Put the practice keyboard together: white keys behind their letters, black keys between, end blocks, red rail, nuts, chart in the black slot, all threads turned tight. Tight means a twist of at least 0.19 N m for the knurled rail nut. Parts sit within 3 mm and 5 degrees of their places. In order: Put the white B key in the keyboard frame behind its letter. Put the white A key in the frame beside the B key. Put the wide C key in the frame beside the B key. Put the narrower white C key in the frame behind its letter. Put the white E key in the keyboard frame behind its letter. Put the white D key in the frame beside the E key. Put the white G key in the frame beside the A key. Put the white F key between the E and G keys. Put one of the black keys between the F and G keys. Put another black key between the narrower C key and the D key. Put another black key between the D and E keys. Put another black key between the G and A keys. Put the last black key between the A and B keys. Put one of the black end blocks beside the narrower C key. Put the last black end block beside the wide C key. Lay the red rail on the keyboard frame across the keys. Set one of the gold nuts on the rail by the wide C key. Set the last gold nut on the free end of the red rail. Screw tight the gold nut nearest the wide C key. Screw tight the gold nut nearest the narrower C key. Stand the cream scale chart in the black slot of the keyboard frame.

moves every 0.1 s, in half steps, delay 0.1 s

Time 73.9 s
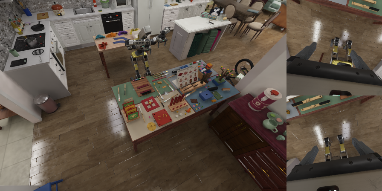C553 R521777652500600500408500460110e450734660 L581765693499600500408499460110e607730757

hold
R500496500 L500496500
R500486500e500486500 L500486500e500486500
R500472500e500470500 L500472500e500470500
R500458500e500460500 L500460500e500460500
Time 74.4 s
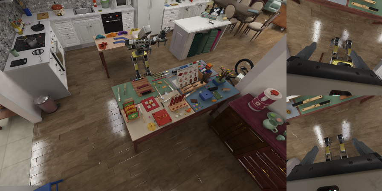C553 R521773652500600500408500460110e450731660 L581761693499600500408499460110e606727757

R500450500e501456502 L500450500e497456499
R500450500e501456502 L500450500e497456499
R500458500e500458500 L500458500e500458500
R500458500e500458500 L500458500e500458500
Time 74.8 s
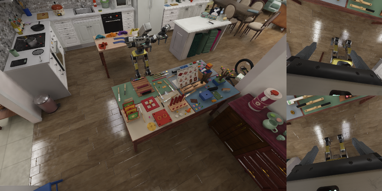C553 R521763652500600500408500460110e450721661 L581751693499600500408499460110e606717757

R500460500e500458500 L500458500e500458500
R500460500e500460500 L500460500e500460500
R500460500e500460500 L500460500e500460500
R500460500e500460500 L500460500e500460500
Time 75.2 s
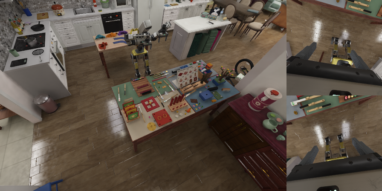C553 R521754652500600500408500460110e450712661 L581742693499600500408499460110e606708757

R500462500e500460500 L500462500e500460500
R500462500e500460500 L500462500e500460500
R500466500e499462498 L500466500e503462501
R500476500e498466497 L500476500e505468501
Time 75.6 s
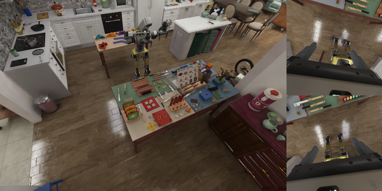C553 R521745652500600500408500460110e450704660 L581733693499600500408499460110e606699757

R500490500 L500490500
hold
hold
hold
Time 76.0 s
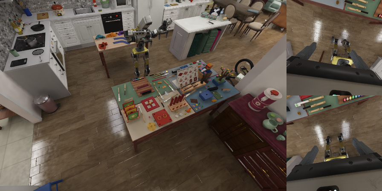C553 R521744652500600500408500460110e450702660 L581732693499600500408499460110e607697757

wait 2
L503500501
L507498503500498500500
L513498506499494498500
L521498508496492498500e500498519
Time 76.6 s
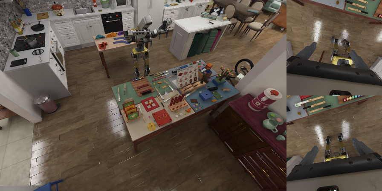C553 R521744652500600500408500460110e450701660 L582732693499600500409499459110e607698758

L528498511496490498500e500498528
L533496515496488498500e502502531
L537498520496486498500e503504536
L543498525495482499500e503506540
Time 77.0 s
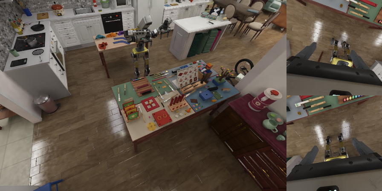C553 R521744652500600500408500460110e450701660 L588732696501600497413500451110e607698765

L550500528495480499500e504510546
L552502532493480500500e504514549
L554504535494480501500e505518551
L554508540494480501500e506522552
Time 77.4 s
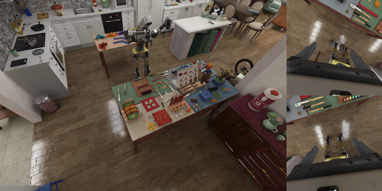C553 R521744652500600500408500460110e450702660 L599732703502600492421497439110e608701776

L554514542495480503500e506526552
L552520544494478506500e506532552
L551526542492480507500e508538551
L545534540493482509500e509544550
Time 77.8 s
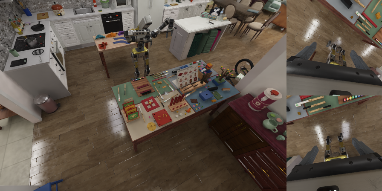C553 R521744652500600500408500460110e450702660 L610736712500599488432491427110e610709788

L540540539495484510500e511548545
L534546533494486513500e513554537
L527550526494488513500e513556529
L519556516497492514500e514558524
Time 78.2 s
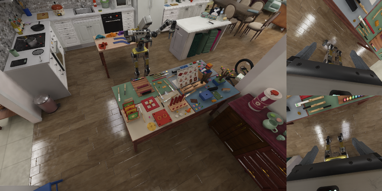C553 R521744652500600500408500460110e450702660 L619745720493598482442481421110e613721796

L511558510497496514500
L503560501497500514500e517560506
L495560491498504513500e520560498
L487558482500506512500e522558487
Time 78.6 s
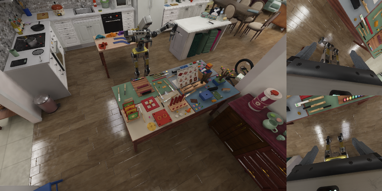C553 R521744652500600500408500460110e450702660 L620758721483596479446473421110e617734798

L478554476499510510500e521550480
L474550472498514508500e521548476
L469544467500516507500e523542465
L464540463502518503500e522534459
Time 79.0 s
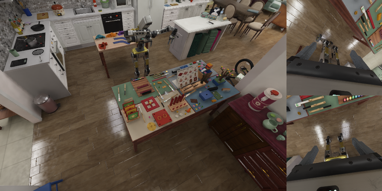C553 R521744652500600500408500460110e450701660 L615769715474594479441468426110e621745792

L461536463503518501500
L461530465503518498500e517522455
Re500496500 L463524466501520495500e515510456
Re501498502 L464520468502520492500e513500455
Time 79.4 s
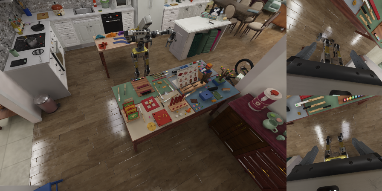C553 R521744652500600500408500460110e450701660 L607777708472595486431469434110e625749783

L464518471504520491500e511496452
Re501496502 L468516475504520488500e509490457
Re501506497 L472512480504518488500e507484461
L478508483502516487500e503480466
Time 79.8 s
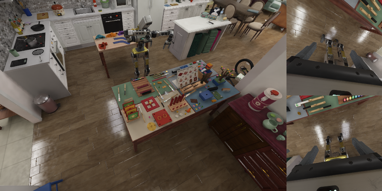C553 R521744652500600500408500460110e450701660 L600780701478597492420477445110e627747773

L482508485503514486500e503480470
L484506489503512486500e501482467
L488504491503512486500e501480474
L491504493504510488500e500478481
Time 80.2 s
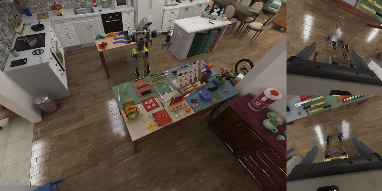C553 R521744652500600500408500460110e450702660 L596782699488599496413487453110e628743766

L494502494503508489500e499478482
L497502495503506489500e499480487
L499502498501506490500
L499500498500504493500
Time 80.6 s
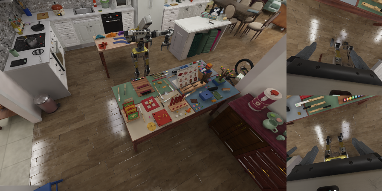C553 R521744652500600500408500460110e450702660 L595783697496600499409496458110e627738762

L500500500501502495500e498490492
L500500500502502496500e498486497
Le500494500
hold
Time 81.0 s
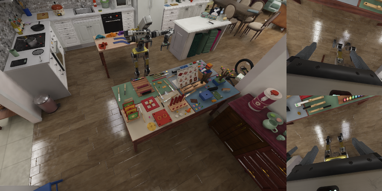C553 R521744652500600500408500460110e450702660 L595783697500600500408500460110e627737761

hold
hold
R500506507513512487500
R501510518527528472500
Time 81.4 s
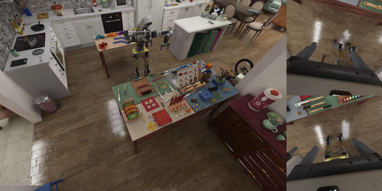C553 R521745653504600504407505463110e448703659 L595783697500600500408500460110e627737761

R502506522540540462500
R505498527550548456500e416546485
R507488526558554456500e412550493
R505476520561556458500e413554499
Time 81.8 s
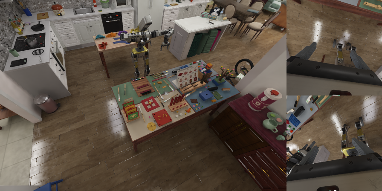C553 R522744659540587530408540506110e431712656 L595783697500600500408500460110e627737761

R504468511562556460500e417556506
R502462503564554464500e421554512
R496458493567552467500
R491456485569552468500
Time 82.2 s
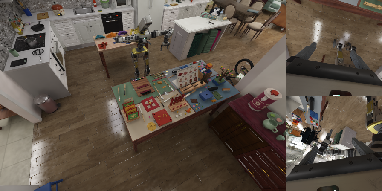C553 R522736659575552541436545562110e414724658 L595782697500600500408500460110e627737761

R485454474572552468500
R480456463573550470500
R477458453574548472500
R478458443575546474500
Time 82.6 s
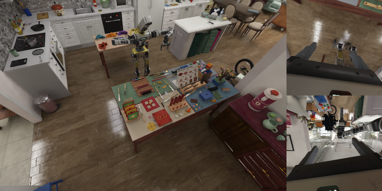C553 R518727652596513525474509596110e400736665 L595783697500600500408500460110e627737761

R487454428575546474500
R498452415578546474500
R496462404580544478500
R488474402580542478500
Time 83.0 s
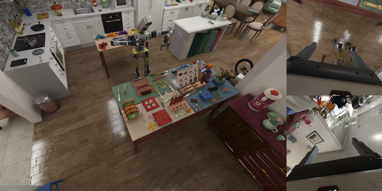C553 R516717634599490490504453588110e397737668 L595783697500600500408500460110e627737761

R478490406579542476500
R472506412578542479500
R466524416579542480500
R459538420581542479500e501464513
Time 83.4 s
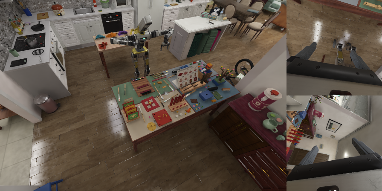C553 R510718614588492454514410542110e397729671 L595783697500600500408500460110e627737761

R452556428583544478500e501484506
R451572441583544483500e501506497
R454584462582542486500e502514492
R458598481583542487500e504514488
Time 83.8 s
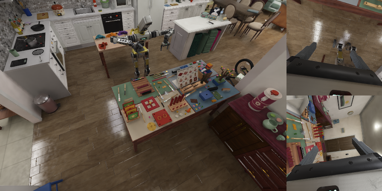C553 R500733601569519430504403478110e397729671 L595783697500600500408500460110e627737761

R463604504581542491500e507508489
R465610523581542495500
R463612543582542500500
R458612562580544505500
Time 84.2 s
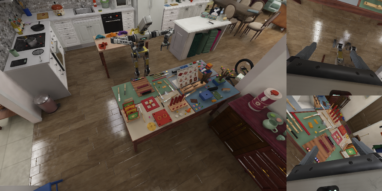C553 R492757606548559436484434427110e399730669 L595783697500600500408500460110e627737761

R452604580580544513500e512484493
R448592596579544518500e513480495
R442576614577542526500
R438560621573540533500
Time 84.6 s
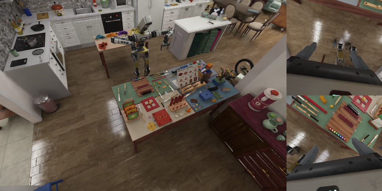C553 R480777626521593470461480410110e401727668 L595783697500600500408500460110e627737761

R445536603558530530500e512502488
R459518576540520525500
R477508539521510515500
R493502511
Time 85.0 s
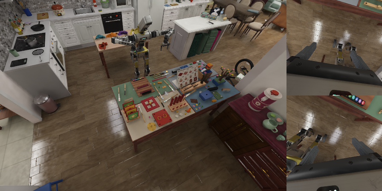C553 R471782643500600499448500415110e402727666 L595783697500600500408500460110e627737761

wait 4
R502500499
hold
hold
hold
R499502498
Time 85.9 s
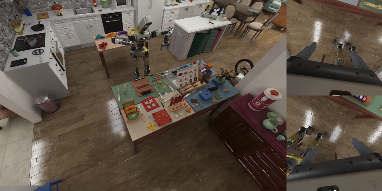C553 R471783643500600500448500415110e402727666 L595783697500600500408500460110e627737761

hold
hold
hold
B502500497
B509500487
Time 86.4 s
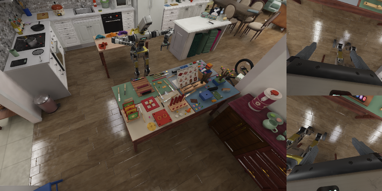C553 R471783643500600499448499415110e402727666 L595782697500600500408500460110e627737761

R502500499 B520500473
R501502497 L500502496 B531499460
L499502494 B539498449
R497502499502502499500 B545497439
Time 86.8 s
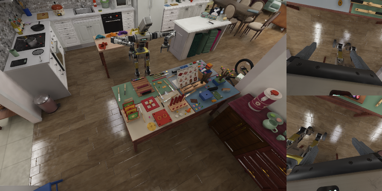C553 R463783636500600499439499421110e397727666 L592783675500600500404500471110e632737734

R497500499 B550497432
L499500498 B554497428
B555496427
B553496428
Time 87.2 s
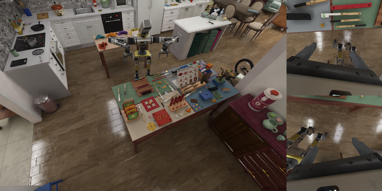C553 R446783623500600500422500437110e388728668 L580783634500600500400500492110e632736684

B549497432
B544497439
B538498449
B529499461
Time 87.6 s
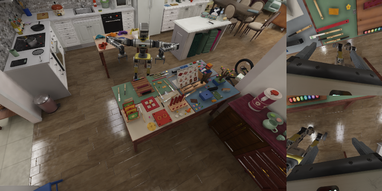C553 R429783616500600500412500453110e381728671 L563783601500600501401500511110e623736640

B519499474
B509500487
R503498501 L503498505
L504500502498500501500
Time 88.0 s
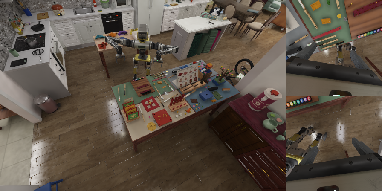C553 R424783615500600500410500457110e379728672 L557783594500600501401500516110e620736629

hold
hold
R500500500500508500500 L503504498500506500460
R500500500500520500500 L510510494500516500460
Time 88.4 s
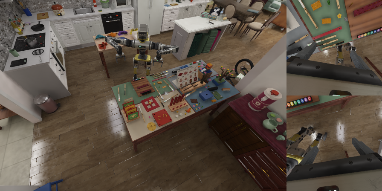C553 R425783615500600500409500459110e379727672 L558783594500600500402500518089e620737630

R500500500500536500500 L519520489500528500460
R498500501500552500500 L527528484500542500460
R498500501500558500500 L534536479500554500468
R500500500500556500500e503492501 L540542478500564500500
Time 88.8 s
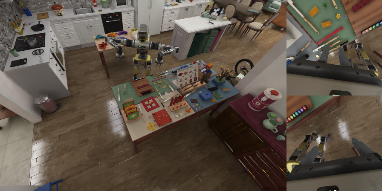C553 R425783615500600500400500493110e379727672 L564789590500600500411500546020e622740633

R500502500500544500500 L544544476499568498500
R501500502500526500500 L545544473499570498500
R499500503500512500500 L543544474500570500500
L543546474500570500500
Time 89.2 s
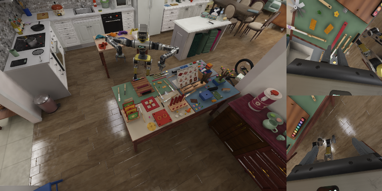C553 R425783616500600500401500516110e379727672 L573799585500600500446500584020e625745636

R500500500 L544546476499570498500
L544544476499570498500
L543544474500570500500e501502506
L543544474500570500500
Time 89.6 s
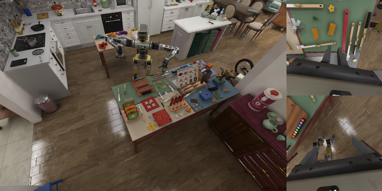C553 R425783616500600500401500516110e379727672 L583809579500600500496500600020e625747637

L543542474500570500500
L544546476500570500500
L543546474497570499500
L543546474497570499500
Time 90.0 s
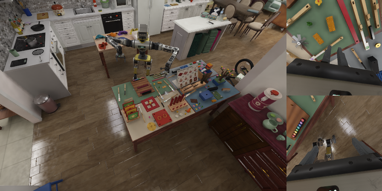C553 R425783616500600500401500516110e379727672 L593819574500600500547500588020e625749637

L543550474500568500500
L539558476500564500500
L531564481499550498500
L523562488499534498500
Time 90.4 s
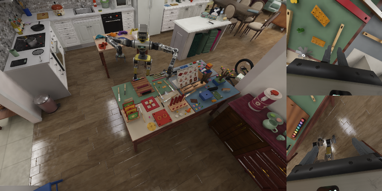C553 R425783616500600500401500516110e379727672 L601832569500600500581500559020e623752633

L510548494500518500500e490506483
L503532498500506500500
L500516500
hold
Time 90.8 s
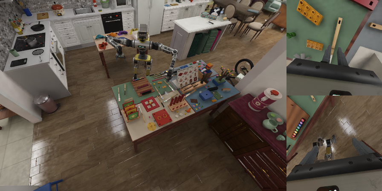C553 R425783616500600500401500516110e379726672 L603839568500600500586500552020e621753630

hold
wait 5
R501500502
hold
hold
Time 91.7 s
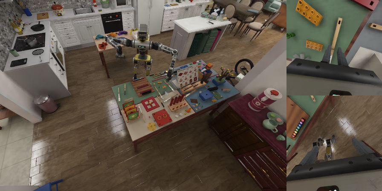C553 R425783616500600500401500516110e379727672 L603839568500600500585500552020e622753630

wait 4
L500506496
L500512493
L500520496
L501528497498502501500
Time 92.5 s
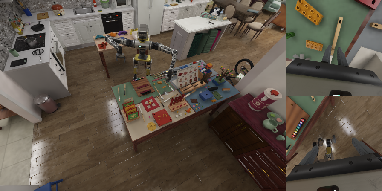C553 R425783616500600500401500516110e379727672 L603841567500600500585500552020e621754629

L501532497
L502530499
L499524498
L500516500
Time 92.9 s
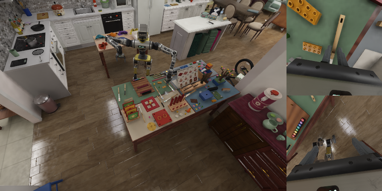C553 R425783616500600500401500516110e379727672 L603848567500600500586501551020e619756627

hold
L500502500
L500500500500500500480
hold
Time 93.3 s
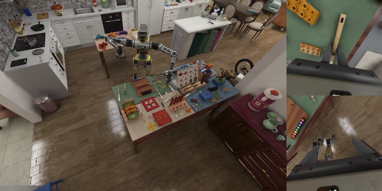C553 R425783616500600500401500516110e379727672 L603849567500600500586501551020e619757627

L500500500
hold
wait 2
L500488500
L500472500
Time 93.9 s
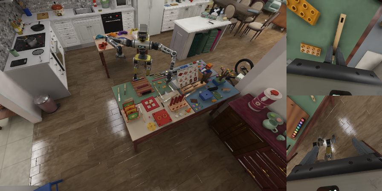C553 R425783616500600500401500516110e379727672 L603849567500600500586501551011e619756627

L498446501500498500500
L495424503500494500500
L479418512500480500500
L464426522502464499500
